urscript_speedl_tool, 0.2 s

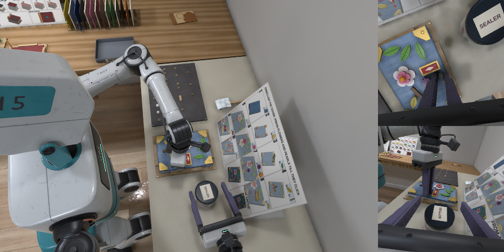R 90 803 201, -26 31 92, 96 0 28, 105. L -6 865 323, 0 100 -1, -10 -1 -99, 18. Base. Camera 898, 3 87 49, 100 -3 0

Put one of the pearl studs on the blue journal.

speedl(in_tool([0.000, 0.000, 0.000, 0.00, 0.00, 0.00]), a=5) # right
rq_move(47) # right
speedl(in_tool([-0.002, 0.000, -0.036, 0.00, 0.00, 0.00]), a=5) # left
rq_move(203) # left
set_base([0.000, 0.000, 0.00])
